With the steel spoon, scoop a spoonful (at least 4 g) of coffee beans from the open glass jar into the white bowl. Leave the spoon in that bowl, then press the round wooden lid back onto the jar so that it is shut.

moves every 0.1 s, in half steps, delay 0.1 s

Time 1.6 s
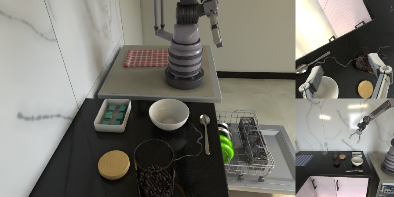C537 R546564391519582447479450416070

R512520497505426524500
R512520497504424522496
R512520497501424519500
R510522498500424515496
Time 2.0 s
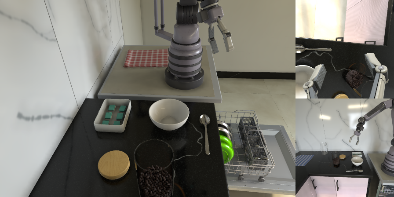C537 R548568390529588462528454416063

R510522498496422512500
R507522497495424509495
R507524497493422505500
R507524497491424504496
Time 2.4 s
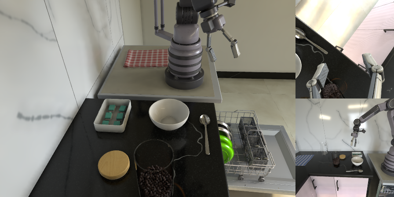C537 R550572390540589479573456447055

R506526498488424503500
R503528497487422499496
R502530495488424496500
R502532495487424494496
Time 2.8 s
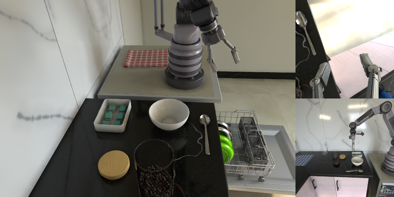C537 R551578389547588497588453499048

R500534496484424491500
R499536496483426490496
R498538494483426490500
R498542494482426488496
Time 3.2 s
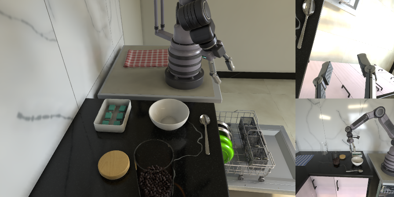C537 R551586388549586516566451557042

R496544495481424486500
R496546495483426483496
R495550493483426483500
R495554493483426483500
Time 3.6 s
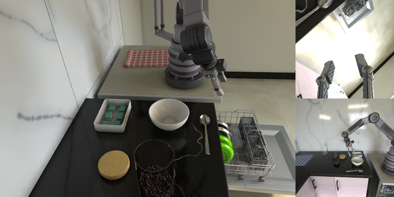C537 R550597387546583532519456588035

R495556493484426482500
R493560494484426481500
R493562494486428480500
R493564494486426482500
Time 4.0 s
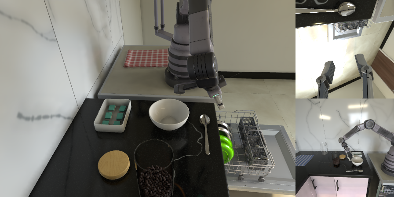C537 R549609385536581545464467587035

R493568494488424481500
R493570492488426481500
R493570492490426480500
R493572492493424481500
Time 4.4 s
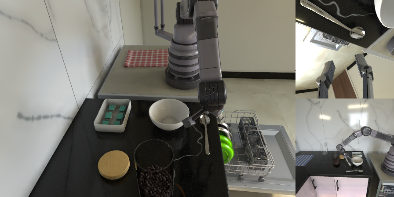C537 R547622384522582554424480561035

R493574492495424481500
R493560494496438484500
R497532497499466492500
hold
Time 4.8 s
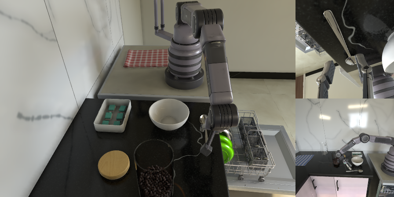C537 R546636383504582558402493518035

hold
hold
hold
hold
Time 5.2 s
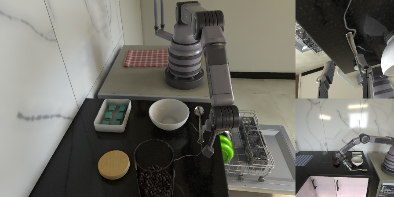C537 R546636382504582558402493516035

hold
R497504520500502500500
R496508545500504500500
R496510566498506501500
